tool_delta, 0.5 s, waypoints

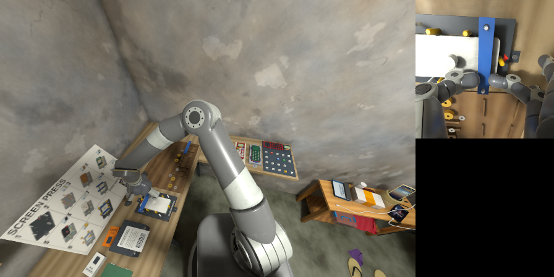R -333 783 282, 1 100 -3, -97 1 23, 12, tips 0 -20 158, 30 94 176, 0 16 160, -30 95 176. Base. Camera 831, 0 74 67, 100 0 0

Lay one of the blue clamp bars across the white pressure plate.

R500500503500500500488t500503499i500500500m500495498r500500500 B500500500
